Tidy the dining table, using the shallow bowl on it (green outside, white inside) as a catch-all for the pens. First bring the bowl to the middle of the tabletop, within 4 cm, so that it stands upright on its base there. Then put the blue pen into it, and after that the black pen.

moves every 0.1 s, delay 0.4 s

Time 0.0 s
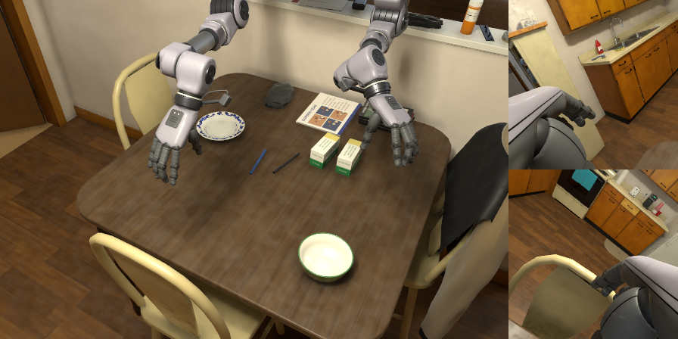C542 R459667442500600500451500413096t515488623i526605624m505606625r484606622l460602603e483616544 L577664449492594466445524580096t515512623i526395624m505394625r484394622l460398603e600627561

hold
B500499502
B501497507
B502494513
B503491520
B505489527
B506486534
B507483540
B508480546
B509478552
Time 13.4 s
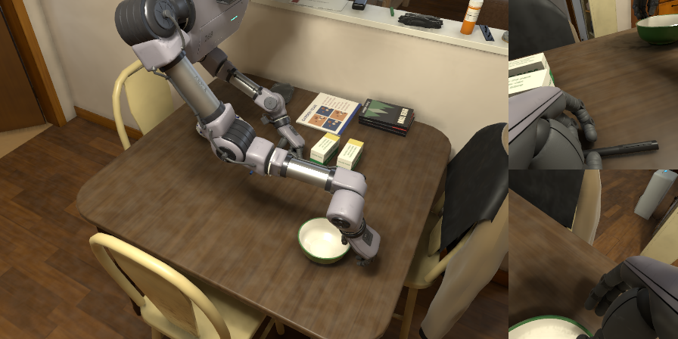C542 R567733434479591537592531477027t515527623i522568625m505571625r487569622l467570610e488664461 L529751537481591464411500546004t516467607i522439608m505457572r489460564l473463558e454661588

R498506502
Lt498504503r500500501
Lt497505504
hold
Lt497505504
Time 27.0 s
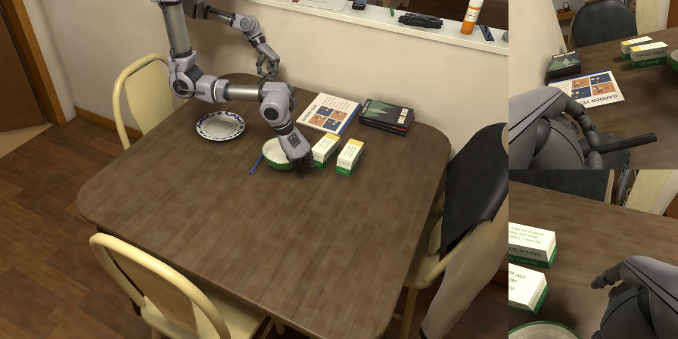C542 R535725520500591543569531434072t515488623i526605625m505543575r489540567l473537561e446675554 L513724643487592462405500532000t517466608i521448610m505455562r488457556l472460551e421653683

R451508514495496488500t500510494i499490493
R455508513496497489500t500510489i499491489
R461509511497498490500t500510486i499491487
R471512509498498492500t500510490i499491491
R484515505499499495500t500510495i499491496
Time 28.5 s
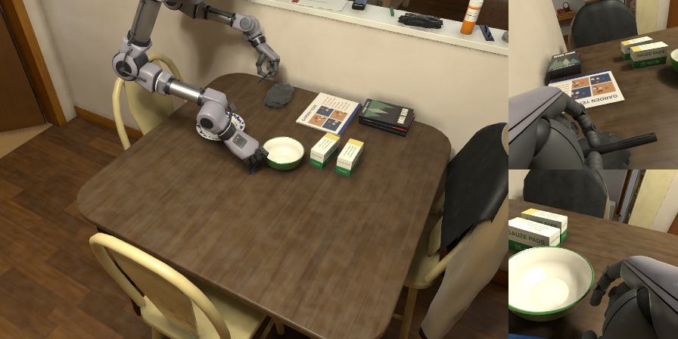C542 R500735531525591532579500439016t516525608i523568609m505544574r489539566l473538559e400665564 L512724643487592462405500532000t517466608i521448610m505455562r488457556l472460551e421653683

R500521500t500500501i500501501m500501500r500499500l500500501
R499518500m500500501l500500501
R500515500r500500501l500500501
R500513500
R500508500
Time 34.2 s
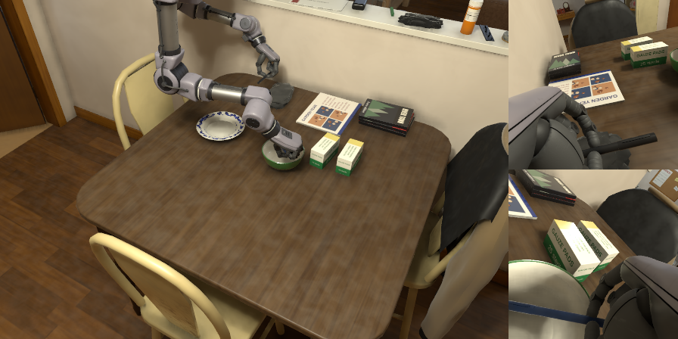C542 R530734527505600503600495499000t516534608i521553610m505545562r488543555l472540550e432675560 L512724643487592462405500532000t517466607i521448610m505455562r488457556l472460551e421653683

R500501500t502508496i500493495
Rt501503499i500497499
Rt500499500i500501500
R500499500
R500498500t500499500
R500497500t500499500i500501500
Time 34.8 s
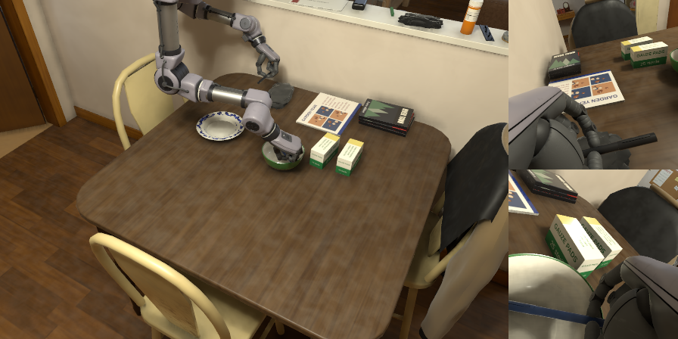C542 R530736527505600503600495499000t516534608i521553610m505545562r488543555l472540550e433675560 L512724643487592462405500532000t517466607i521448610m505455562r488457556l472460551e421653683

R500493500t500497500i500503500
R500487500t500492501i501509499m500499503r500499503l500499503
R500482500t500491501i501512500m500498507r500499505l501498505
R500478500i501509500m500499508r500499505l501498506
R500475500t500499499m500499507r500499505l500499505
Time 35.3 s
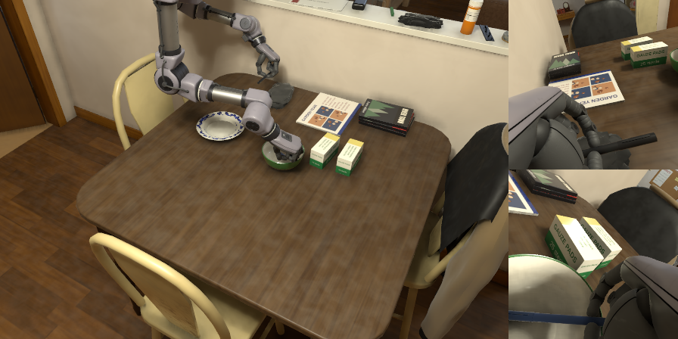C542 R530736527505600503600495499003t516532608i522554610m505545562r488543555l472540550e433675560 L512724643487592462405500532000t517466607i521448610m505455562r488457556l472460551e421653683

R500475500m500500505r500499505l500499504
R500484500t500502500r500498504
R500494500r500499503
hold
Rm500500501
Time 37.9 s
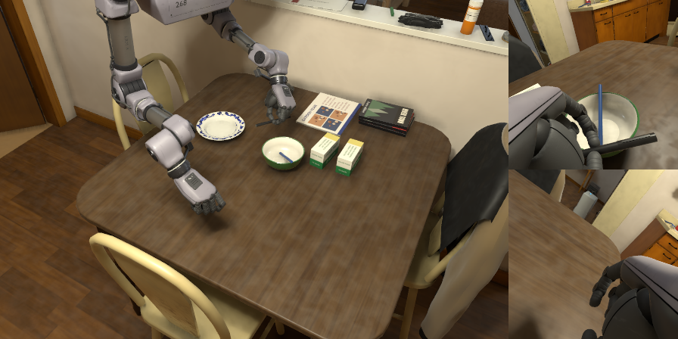C542 R466721455506600499583495444015t516526609i523567610m505543574r489540566l473537559e403675538 L517724562468592476439500579000t517466607i521448610m505455562r488457556l472460551e463653646

hold
hold
hold
L501500499
L502500495499504498500
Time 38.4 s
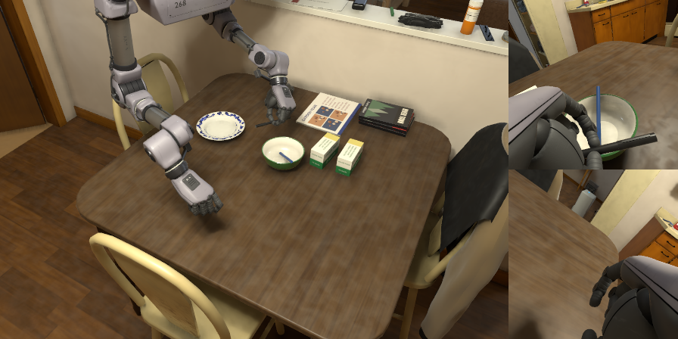C542 R465722455506600499582495443015t516526609i523567610m505543574r489540566l473537559e403675538 L517724562468592476439500580000t517466607i521448610m505455562r488457556l472460551e463653646

L505501490499508496500
L507502486498510494500
L509502483498512493500
L509501481497514492500
L510501480497515491500
L510502480497516491500
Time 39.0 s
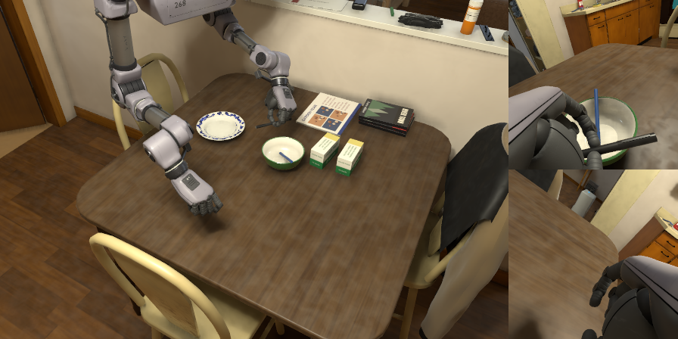C542 R465722455506600499582495443015t516526609i523567610m505543574r489540566l473537559e403675538 L518724559469592477444502583000t517466607i521448610m505455562r488457556l472460551e465655645

L511502480497516491500
L510502481497514492500
L509502482498513493500
L507502485498511494500
L507501487498510494500
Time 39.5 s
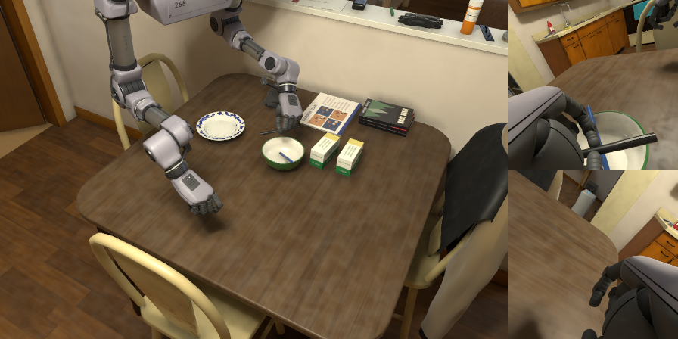C542 R465722455506600499582495443015t516526609i523567610m505543574r489540566l473537559e403675538 L523725550478595479468513594000t517466607i521448610m505455562r488457556l472460551e473662638

L505501490499508495500
L504501492499506497500
hold
L501500499500501499500
hold
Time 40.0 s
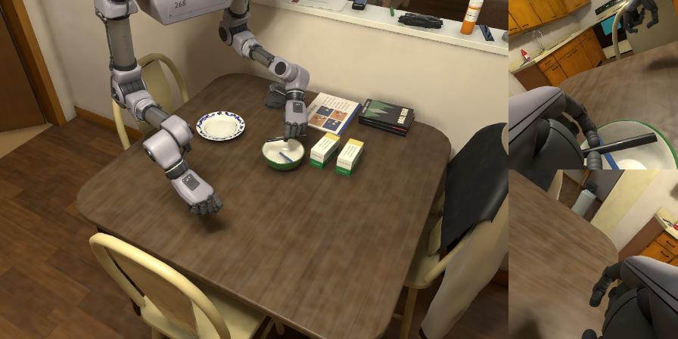C542 R465722455506600499582495443015t516526609i523567610m505543574r489540566l473537559e403675538 L528726541486597479493520598000t517466607i521448610m505455562r488457556l472460551e481668631

hold
L500510500
L499520500
L499522500
L499519500
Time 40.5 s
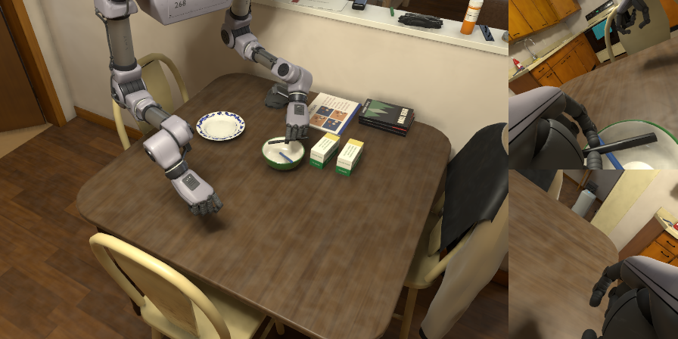C542 R465722455506600499582495443015t516526609i523567610m505543574r489540566l473537559e403675538 L529726538488597479499521598000t517466607i521448610m505455562r488457556l472460551e482669629

L500515500
L500512500
L500507500
hold
hold
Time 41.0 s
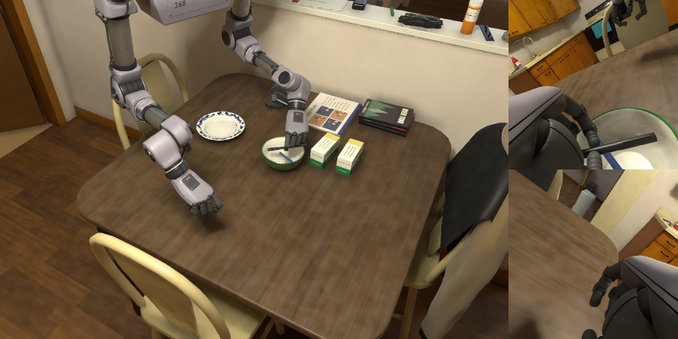C542 R465722455506600499582495443015t516526609i523567610m505543574r489540566l473537559e403675538 L528735538488597479499521598000t517466607i521448610m505455562r488457556l472460551e483670627

hold
L500501500t501495497i500505497
Lt500501500i500501500
Li500499500
L500499500
L500498500t500501500i500499500
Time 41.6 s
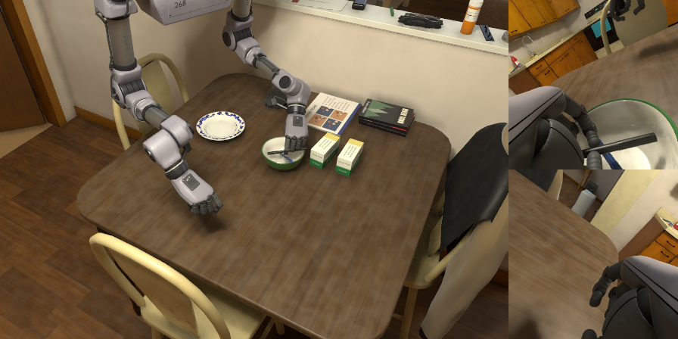C542 R465722455506600499582495443015t516526609i523567610m505543574r489540566l473537559e403675538 L528738538488597479499521598000t517466607i521448610m505455562r488457556l472460551e484670627

L500497500i500499500
L500492500t500505500i500495499m500500501
L500486500t500508501i501489499m500501505r500502505l500501504
L500480501t499510500i501487499m500502507r500503506l501503505
L499476504t499510501i501488500m500502507r500502508l501502506
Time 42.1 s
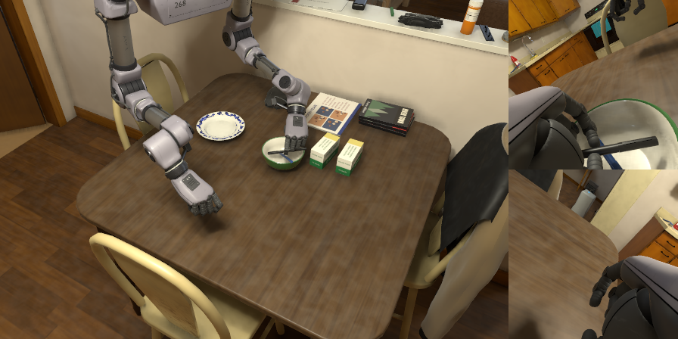C542 R465722455506600499582495443015t516526609i523567610m505543574r489540566l473537559e403675538 L528738538488597479499521598003t516468608i521446611m505455562r488457556l472460551e484670627

L499471511t500510502i501489500m500500506l500501505
L498469519t500510506i501489501m500499504r500500504
L497468530t500511511i501489506m500499503l500500502
L496469537i501492507
L496472539t500504504
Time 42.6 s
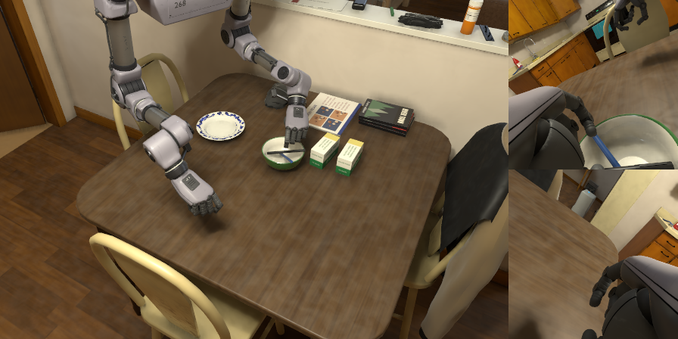C542 R465722455506600499582495443015t516526609i523567610m505543574r489540566l473537559e403675538 L528728540488597479499521598022t515480608i523430610m505458570r489460563l473463556e482669629

L496476537t500500499
L497480531t500498497
L497484525t500498497
L498491515
hold
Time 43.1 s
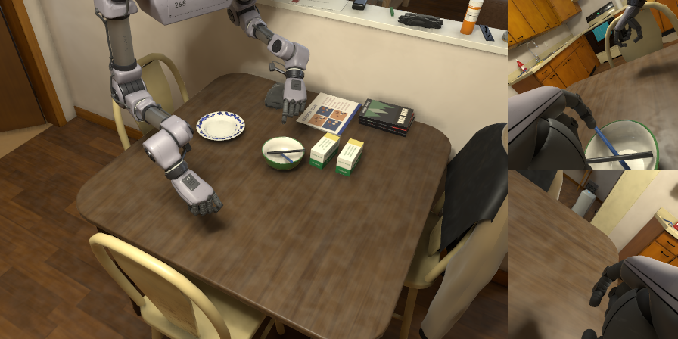C542 R465722455506600499582495443015t516526609i523567610m505543574r489540566l473537559e402675538 L527712557488597479499521598041t515493619i524417617m505456574r489460566l473463559e487657653

hold
hold
L500500501
hold
hold
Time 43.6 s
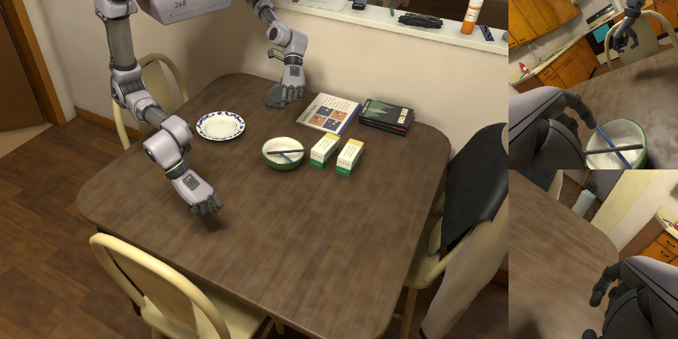C542 R465722455506600499582495443015t516526609i523567610m505543574r489540566l473537559e403675538 L526706566488597479499521598039t516490616i524417617m505456574r489460566l473463559e498642669

hold
hold
hold
hold
hold
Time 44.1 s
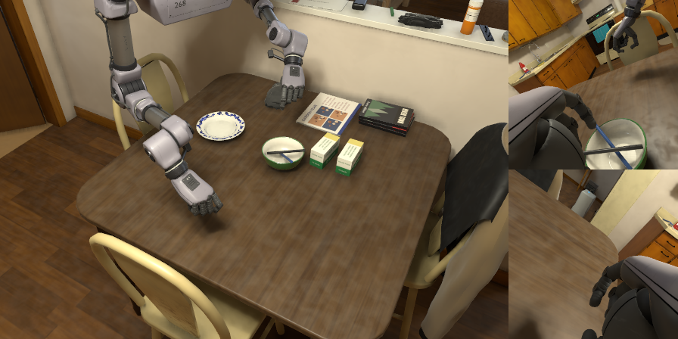C542 R465722455506600499582495443015t516526609i523567610m505543574r489540566l473537559e403675538 L526706566488597479499521598039t515490616i524417617m505456574r489460566l473463559e498642669

hold
hold
hold
hold
hold
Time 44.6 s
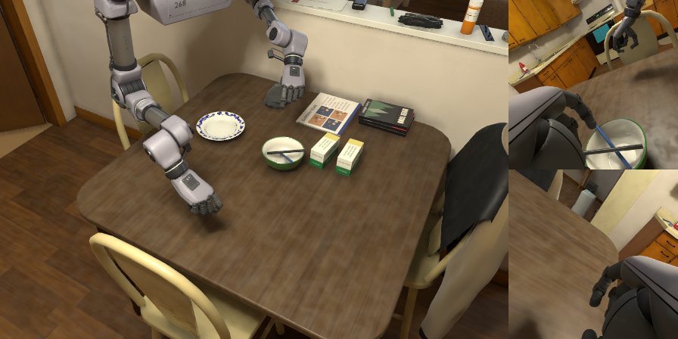C542 R465722455506600499582495443015t516526609i523567610m505543574r489540566l473537559e403675538 L526706566488597479499521598039t515490616i524417617m505456574r489460566l473463559e498642669

done
